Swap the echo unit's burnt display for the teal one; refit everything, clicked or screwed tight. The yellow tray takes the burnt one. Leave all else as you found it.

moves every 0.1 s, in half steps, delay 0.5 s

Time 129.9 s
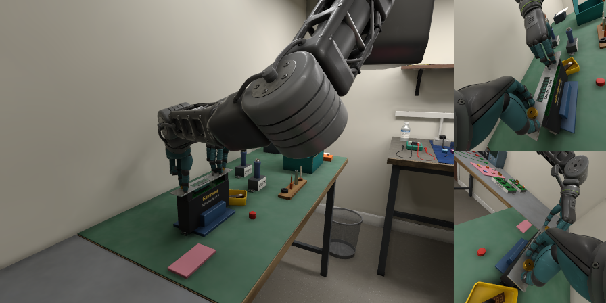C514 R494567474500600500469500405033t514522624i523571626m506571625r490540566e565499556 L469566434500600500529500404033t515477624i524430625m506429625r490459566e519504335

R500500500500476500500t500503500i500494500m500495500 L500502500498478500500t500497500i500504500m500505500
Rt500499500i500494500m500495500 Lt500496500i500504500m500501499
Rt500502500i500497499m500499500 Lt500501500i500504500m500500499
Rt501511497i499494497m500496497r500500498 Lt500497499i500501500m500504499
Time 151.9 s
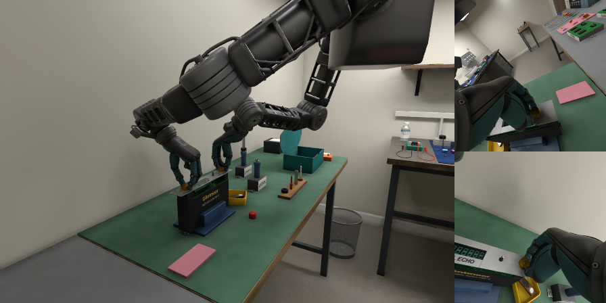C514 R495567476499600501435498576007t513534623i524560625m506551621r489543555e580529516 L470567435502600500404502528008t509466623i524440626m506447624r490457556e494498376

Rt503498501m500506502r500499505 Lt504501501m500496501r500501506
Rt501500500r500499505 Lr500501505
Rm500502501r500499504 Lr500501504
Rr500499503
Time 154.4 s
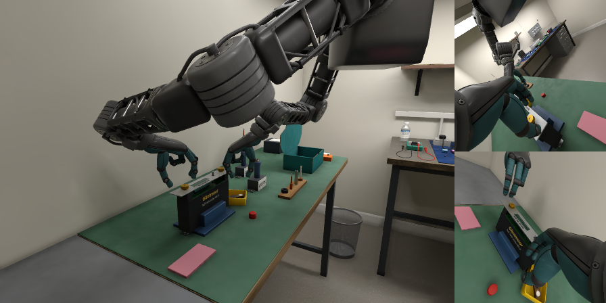C514 R510571463500600501400500504036t515522624i524572625m506572625r490540566e588522536 L468558424517596521419526448050t515486624i524421625m506421625r490460566e502497349

R511528493500476500500 L504500474522438498500
R506516498500486500500 L504500474522438498500
L504498474522440500500
R500502500500498500500 L504500476522440500500
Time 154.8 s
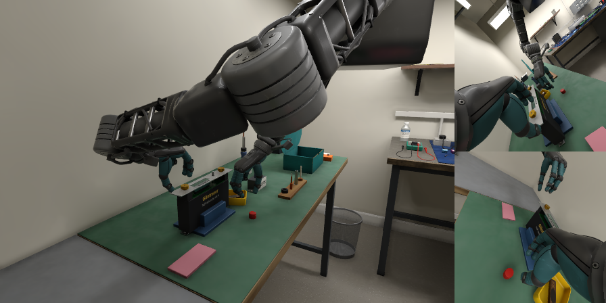C514 R516585459500600500409500459036t515522624i524572625m506572625r490540566e586517544 L467557419511591540452540422050t515486624i524421625m506421625r490460566e514497331

L504502478522438500500
L506502477522438500500e638564521
L506502475522440500500e659584556
L504502476520442500500e655582582
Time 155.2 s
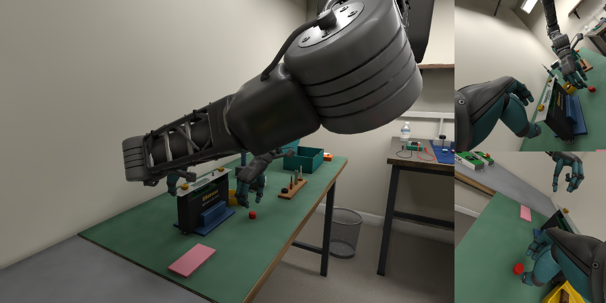C514 R519591457500600500419500441036t515522624i524572625m506572625r490540566e582516546 L467556413491583555491554416050t515486624i524421625m506421625r490460566e530494318

L502502480516450501500e628566592
L501500486512460501500e595548585
L501500492508474501500
L502500496506486500500
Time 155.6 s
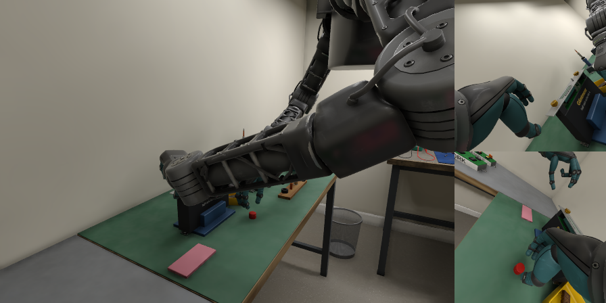C514 R519592457500600500420500440036t515522624i524572625m506572625r490540566e582515546 L466556409466574558526567430050t515486624i524421625m506421625r490460566e553500316

L500500498502494500500
hold
hold
hold
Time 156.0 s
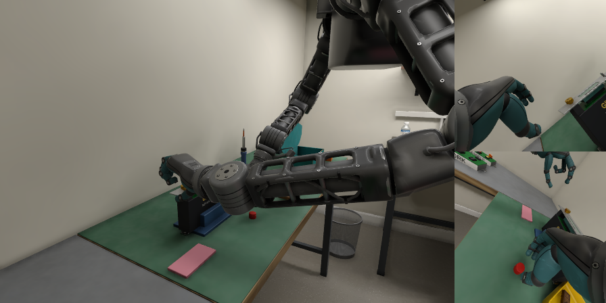C514 R519592457500600500420500440036t515522624i524572625m506572625r490540566e582515546 L466556404446567550548574453050t515486624i524421625m506421625r490460566e580514333

hold
hold
L498498502
hold
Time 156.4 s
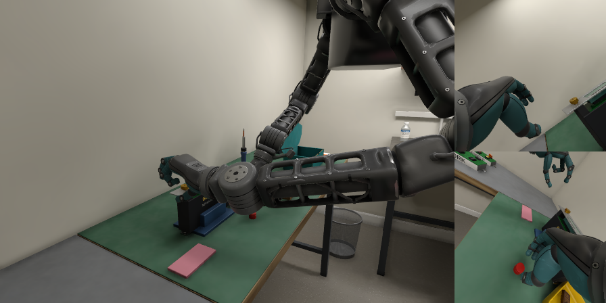C514 R519592457500600500420500440036t515522624i524572625m506572625r490540566e582516546 L466555403442566548551575458050t515486624i524421625m506421625r490460566e585516337

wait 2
R502506498
R502514498
R504522496
R504526496
R504528496
